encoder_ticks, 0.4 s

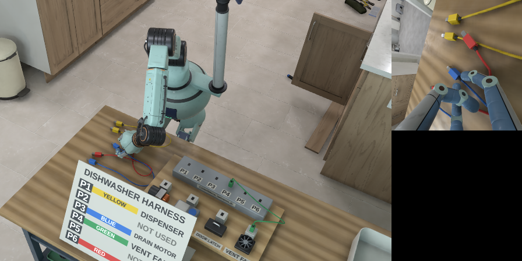R joints -23 32 88 -39 80 -39, 460 46 27, -12 -66 -74, 13 73 -67, 26, tips 0 28 102, 15 9 146, -15 8 147. Torso joints 152. Base. Camera 1374 736 1333, -64 -26 -72, -46 88 9
1789,2410,3049,1603,2956,1603,26,0,28,102,15,9,146,-15,8,147,152,0,0,2048

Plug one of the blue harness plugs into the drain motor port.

1792,2417,3052,1602,2945,1608,26,0,28,102,15,9,146,-15,8,147,152,0,0,2048
